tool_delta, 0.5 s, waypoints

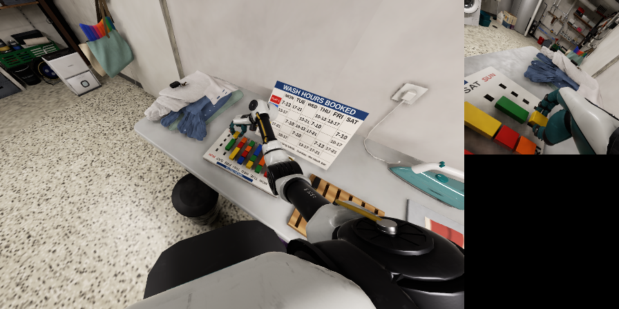R 33 613 576, -16 99 0, -86 -14 49, 19, tips 14 29 124, 24 64 125, 6 63 125, -10 43 56, -22 42 51. Base. Head -17 52. Camera 1419, 1 81 58, 100 -1 0

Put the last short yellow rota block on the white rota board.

R499498512500500500485t501516496i499493498m500491497r500500500l500500500 B500500500 E500499
